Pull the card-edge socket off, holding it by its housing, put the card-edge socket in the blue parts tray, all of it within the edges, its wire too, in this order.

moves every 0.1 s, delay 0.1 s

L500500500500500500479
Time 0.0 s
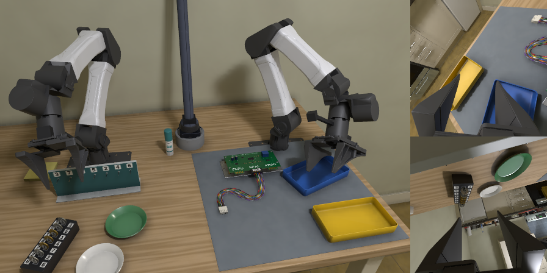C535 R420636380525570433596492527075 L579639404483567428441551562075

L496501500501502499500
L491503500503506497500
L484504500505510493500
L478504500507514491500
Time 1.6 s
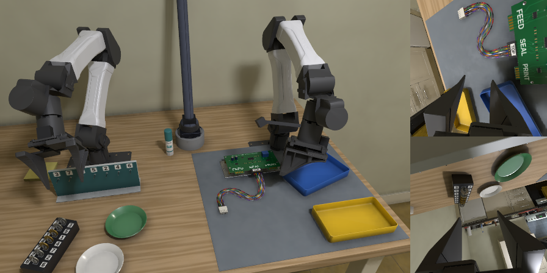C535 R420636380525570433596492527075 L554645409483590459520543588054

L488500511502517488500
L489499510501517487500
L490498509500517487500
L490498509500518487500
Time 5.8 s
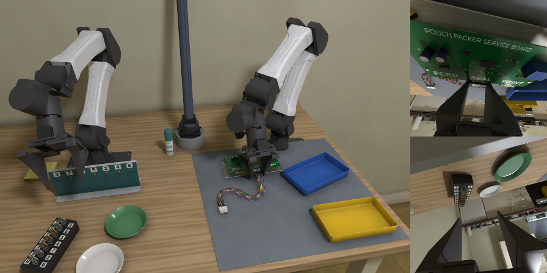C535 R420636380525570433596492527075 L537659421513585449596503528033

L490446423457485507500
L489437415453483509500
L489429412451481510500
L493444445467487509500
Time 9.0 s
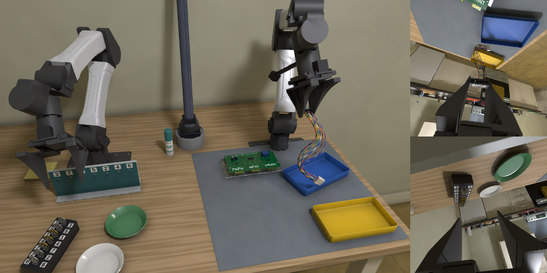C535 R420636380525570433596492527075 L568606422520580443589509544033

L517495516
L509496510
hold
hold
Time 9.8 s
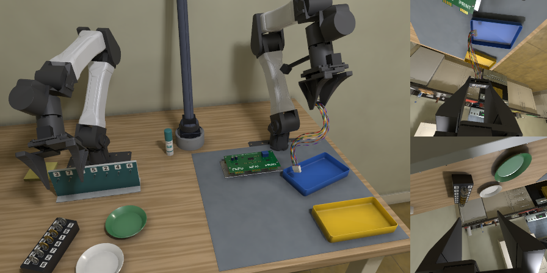C535 R420636380525570433596492527075 L576605429519581445589509544033

hold
hold
hold
hold
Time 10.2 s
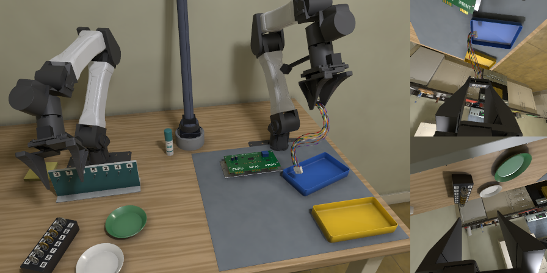C535 R420636380525570433596492527075 L576605429519581445589509545033

hold
hold
hold
hold
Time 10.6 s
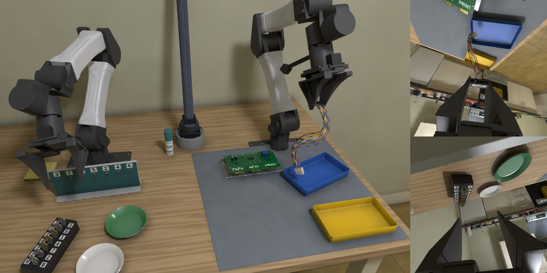C535 R420636380525570433596492527075 L576605429519581445589509545033

hold
hold
hold
hold
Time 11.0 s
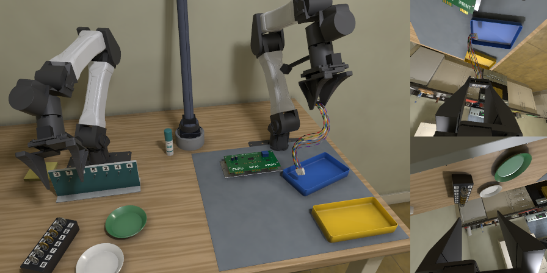C535 R420636380525570433596492527075 L576605429519581445589509545033

hold
hold
hold
hold
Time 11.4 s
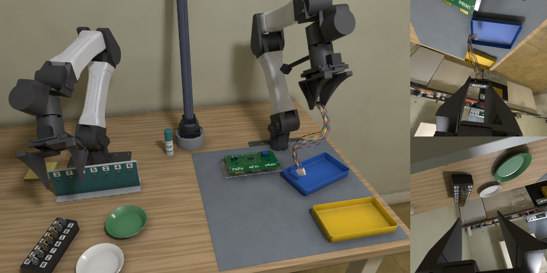C535 R420636380525570433596492527075 L576605429519581445589509545033

hold
hold
hold
hold
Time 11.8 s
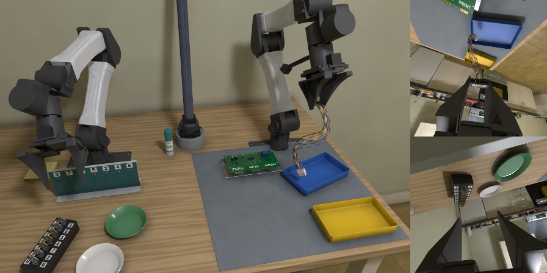C535 R420636380525570433596492527075 L576605429519581445589509545033

hold
hold
L500498502
L505504502
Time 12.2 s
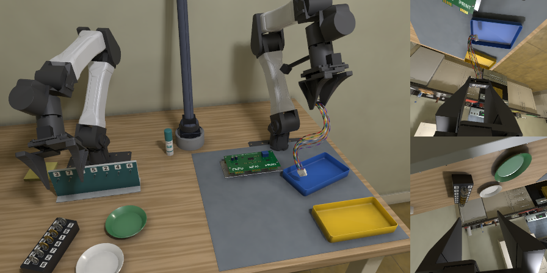C535 R420636380525570433596492527075 L576605429519581445589509545033

L511513502500500500500
L517524501
L521532498501501501500
L522535495500503501500
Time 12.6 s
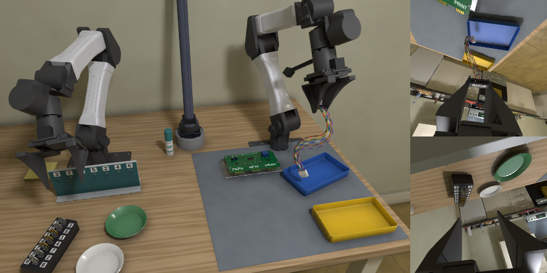C535 R420636380525570433596492527075 L580610430520582446589509545033

L520535494500505500500
L521536496500508500500
L522537499500511500500
L521536501501514501500
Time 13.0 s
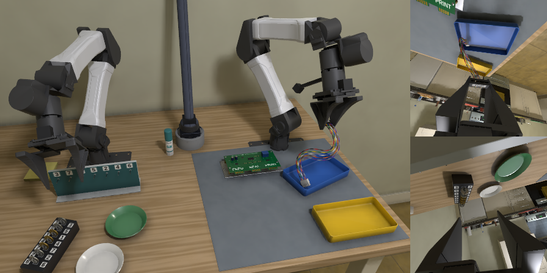C535 R420636380525570433596492527075 L588623429516583446591508540033

L518533501501517501500
L515529502500518500500
L512528504500518500500
L507524506500517500500
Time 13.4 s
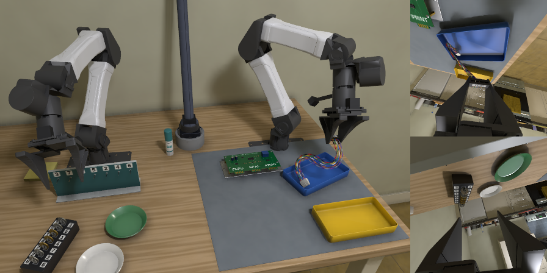C535 R420636380525570433596492527075 L595636430504584446598508520033

L504520508499516500500
L501515508499513500500
L499511506500509501500
L497507503500505502500
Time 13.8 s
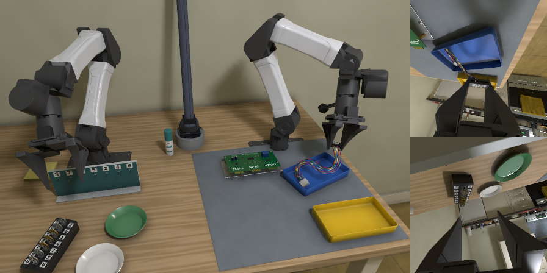C535 R420636380525570433596492527075 L598643433495584447600505499033

L496505502
hold
hold
hold
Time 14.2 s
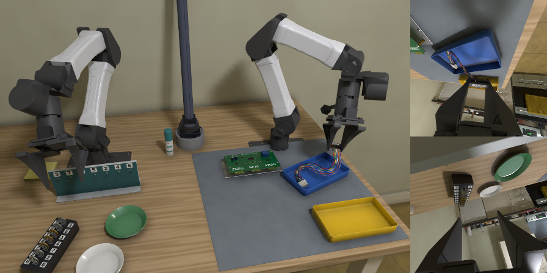C535 R420636380525570433596492527075 L599644434493584447600504494033

hold
hold
hold
hold
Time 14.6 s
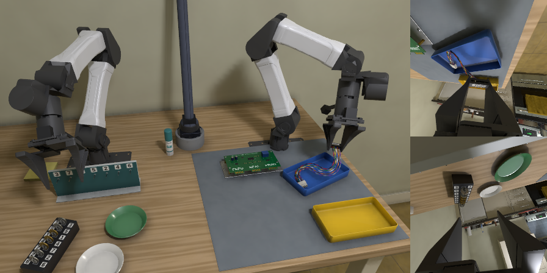C535 R420636380525570433596492527075 L599644434493584447600504494033

hold
L495504502
L494509506503503499500
L494515510506505496500
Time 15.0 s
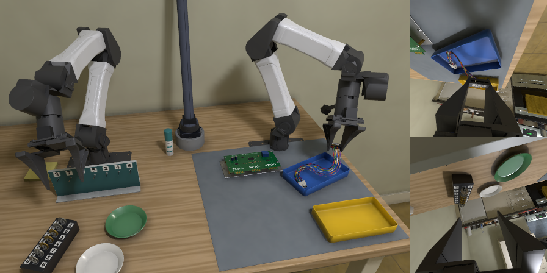C535 R420636380525570433596492527075 L599644434493584447600504494033

L494522510506505495500
L496526506504504495500
L496527502
L498524498
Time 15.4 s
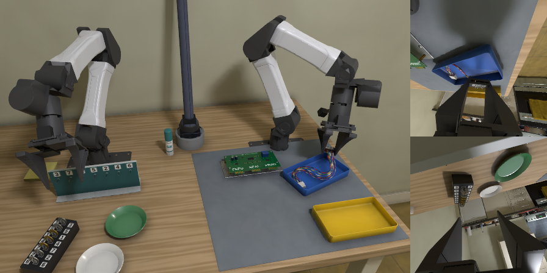C535 R420636380525570433596492527075 L596651437494588453599501490033

L498522496
L498520496
L498519497
L499516497
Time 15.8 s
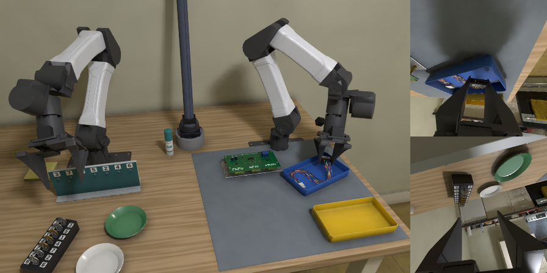C535 R420636380525570433596492527075 L596659436496588453599499488033

L499511498
L499507500
hold
hold
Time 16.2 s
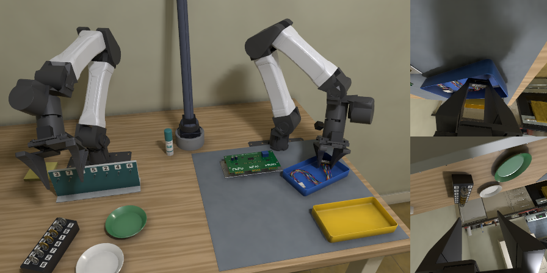C535 R420636380525570433596492527075 L596662435496588453599499489033

L499506500501501500511
hold
hold
hold
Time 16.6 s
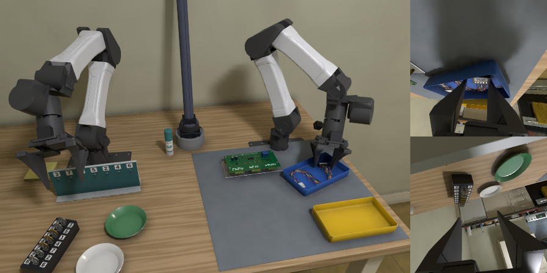C535 R420636380525570433596492527075 L595662435494588454599501489044

L504501500
L504492500
L504479502
L506463503
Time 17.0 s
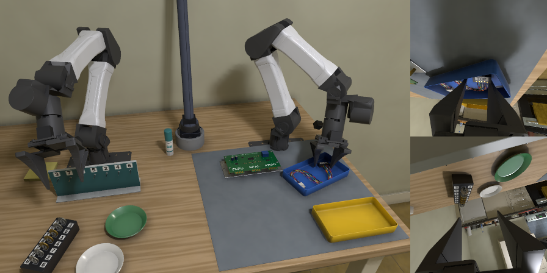C535 R420636380525570433596492527075 L594661436493589454599502489044

L508455506
L506456510
L502463512
L500471510
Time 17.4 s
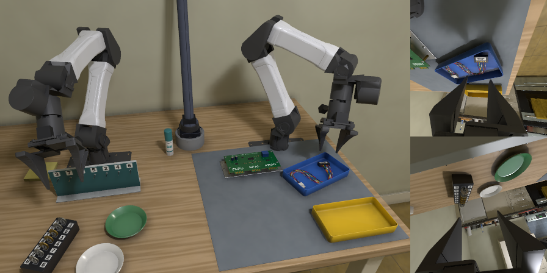C535 R420636380525570433596492527075 L596646438495589455599499488044

L500480506
L500488503
hold
hold
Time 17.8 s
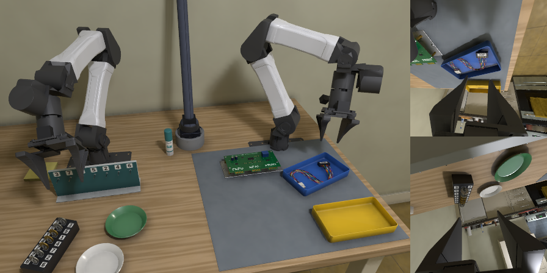C535 R420636380525570433596492527075 L596640441495589455599500488044

hold
hold
hold
hold
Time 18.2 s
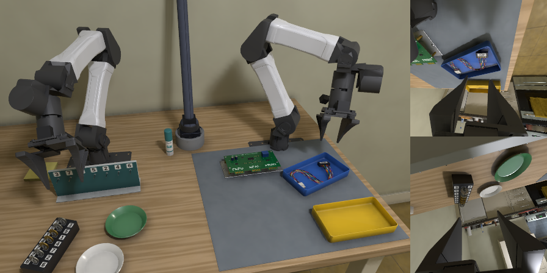C535 R420636380525570433596492527075 L596640441495589455599500488044

hold
hold
hold
hold
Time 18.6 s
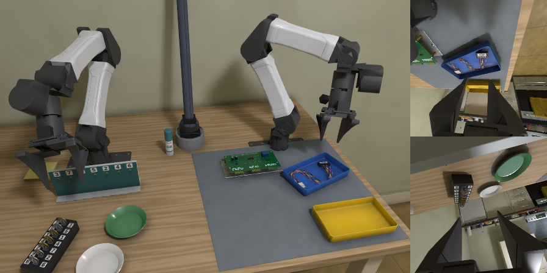C535 R420636380525570433596492527075 L596640441495589455599500488044

done
